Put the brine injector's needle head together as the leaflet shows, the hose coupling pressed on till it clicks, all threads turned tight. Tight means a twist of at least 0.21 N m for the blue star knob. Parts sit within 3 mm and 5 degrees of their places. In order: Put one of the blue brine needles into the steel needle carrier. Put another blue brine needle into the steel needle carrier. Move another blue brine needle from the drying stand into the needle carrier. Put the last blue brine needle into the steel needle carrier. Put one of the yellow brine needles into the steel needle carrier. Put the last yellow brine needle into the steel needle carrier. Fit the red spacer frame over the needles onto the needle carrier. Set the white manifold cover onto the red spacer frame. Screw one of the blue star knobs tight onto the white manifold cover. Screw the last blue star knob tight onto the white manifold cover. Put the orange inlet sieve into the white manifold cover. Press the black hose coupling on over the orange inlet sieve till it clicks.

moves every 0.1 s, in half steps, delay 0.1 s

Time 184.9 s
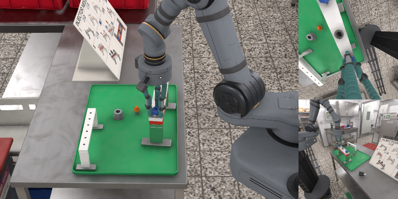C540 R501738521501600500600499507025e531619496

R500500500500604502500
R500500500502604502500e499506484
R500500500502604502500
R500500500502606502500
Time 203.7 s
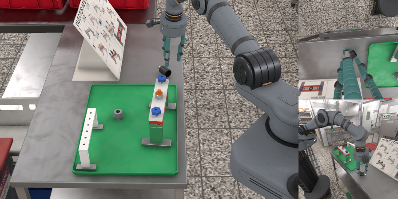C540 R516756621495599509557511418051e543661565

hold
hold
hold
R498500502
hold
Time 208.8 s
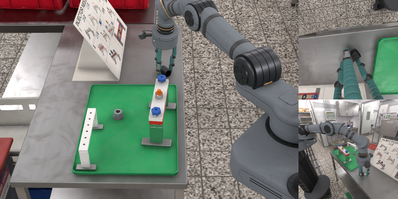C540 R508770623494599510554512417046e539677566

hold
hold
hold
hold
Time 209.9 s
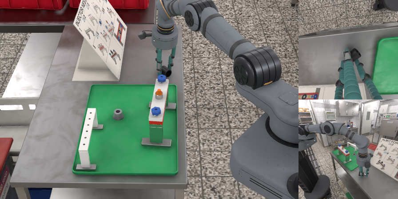C540 R508770623494599510554512417041e539675566

R498402486499494508500
R501398472498490514500
R499406457496482522500
R498418443497476528500
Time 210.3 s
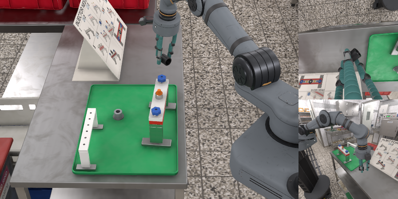C540 R507749619486598510558516420041e544653561

R495436436499474532500
R495450434498472534500
R495462436500472536500
R496468438502474537500
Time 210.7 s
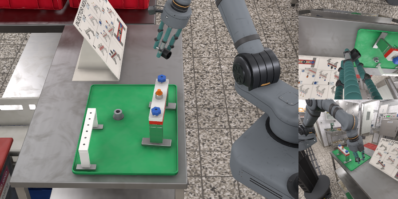C540 R506736606462592505566531432041e554637554

R497474437504474537500
R497478435506476538500
R495478436508476538500
R495478436508476538500
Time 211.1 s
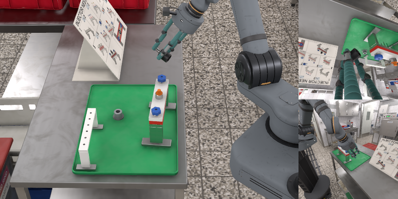C540 R506730592438578500566552446041e563631551

R497478437510478538500
R497478437512480539500
R497478437512482539500
R497478437514482539500
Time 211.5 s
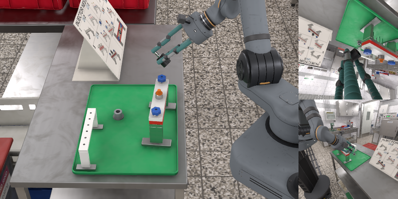C540 R505725578419558495555573461041e569631553

R497478437516484539500
R499478437516486539500
R499480437516488539500
R499482437518488540500e525562555
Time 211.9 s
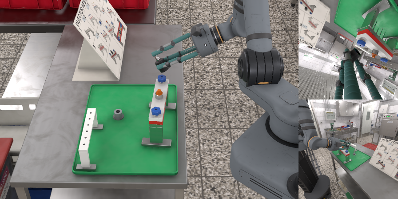C540 R504720564406534492535590475041e575638560

R499484437518490540500e522578561
R499488437518492540500
R499496437520494540500
R499506437520496538500
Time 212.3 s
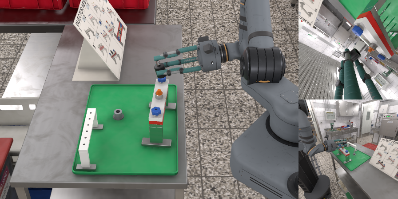C540 R504717551401506489508599489041e579657571

R500520453515498529500e507610519
R501530472509498518500e503586507
R500522486505498507500e502542500
R499508494
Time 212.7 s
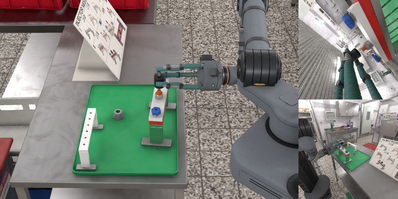C540 R504721542401488488488599498041e580676574

hold
hold
R494508501500500488500
R486518500500500476500e489448480
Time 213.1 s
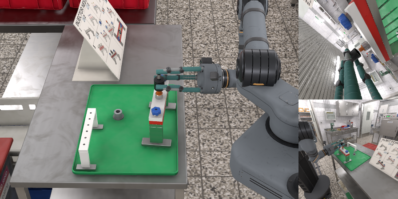C540 R504721542401489488490599498041e580674574

R484522497501500470500e485434471
R484520497501500472500e479434468
R492516501499500482500e486460475
R498514502
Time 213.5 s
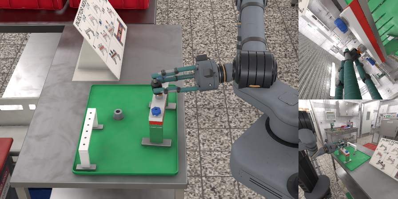C540 R501726541401510487510600499041e576662568

hold
R502506500
R502504500e504502490
R504502501e507502495
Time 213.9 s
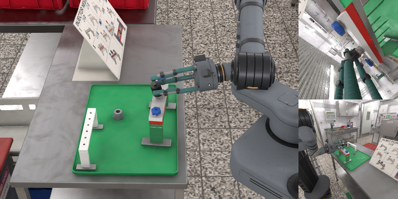C540 R501727542401510488511599498041e577663567

R506502501e508498501
R508504501
hold
R502502500500500502500
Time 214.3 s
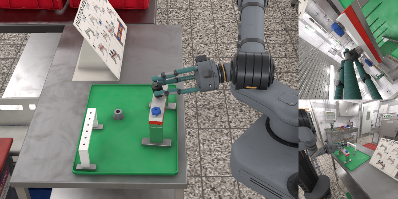C540 R502728542401510488510599498041e578664567

R504502501500500512500
R506504501498500522500
R506504501495500528500
R504502501495500528500
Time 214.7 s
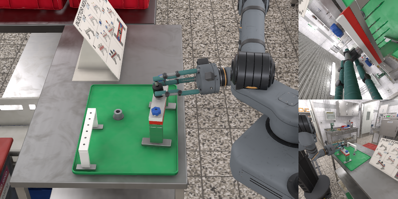C540 R503728542401499488499600497041e580675570

R502502500499500518500
hold
R496502499
hold
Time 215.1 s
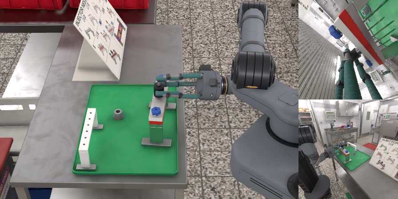C540 R504728542402488488488599496041e580681571

R496504499
R498512500
R498522500
R498526500
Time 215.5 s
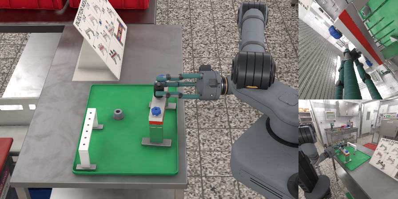C540 R504729542402488488488599497041e580684571

R498524500
R496522499
hold
hold
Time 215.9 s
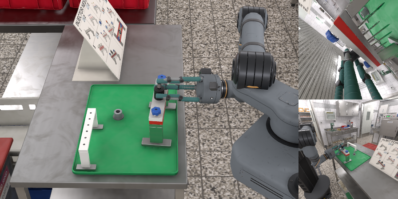C540 R504731542402486488486599495041e580686571

R496512499
R496506499
R498502500
R498498500
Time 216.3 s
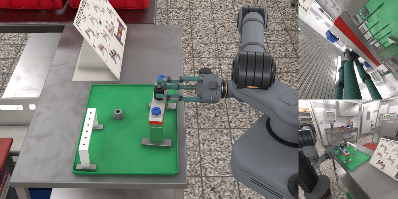C540 R504731542402487488488599495041e580685571

R498496500
hold
hold
R498496500500500502515
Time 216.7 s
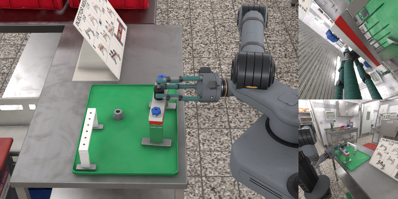C540 R504731542401488488489599496041e581684571

hold
hold
hold
hold
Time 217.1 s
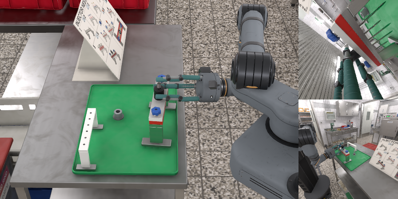C540 R503730542402488488488599496056e580684571

hold
hold
hold
R518504501
R546506506
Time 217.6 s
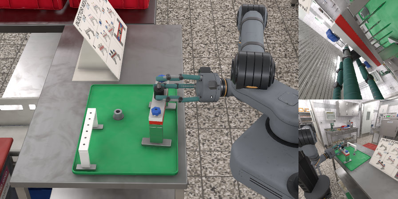C540 R504731542402488488488599496056e582684571

R567500509
R572486508
R552464505
R524440502500498498500
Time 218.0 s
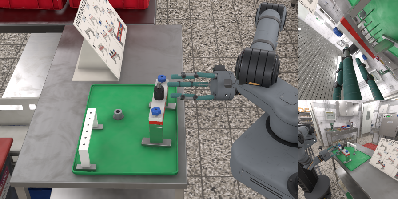C540 R518727544401487488488599496056e598681570

R504444499
R498472498
hold
hold
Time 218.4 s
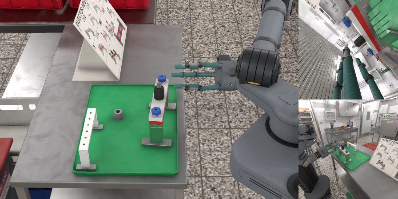C540 R519720544401489488489599496056e599672569

R500500500
hold
hold
hold
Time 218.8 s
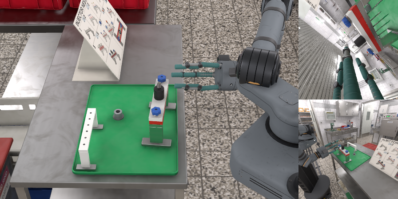C540 R519720544402488487489599496056e598672569

hold
hold
hold
hold
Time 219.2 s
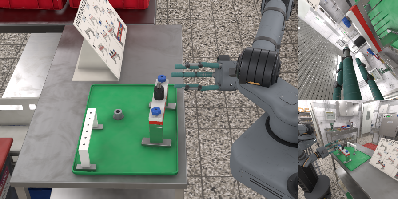C540 R519720544402488487488599496056e598672569

hold
hold
hold
hold
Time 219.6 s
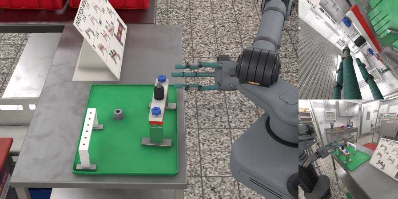C540 R519720544402488487488599496056e598672569

done
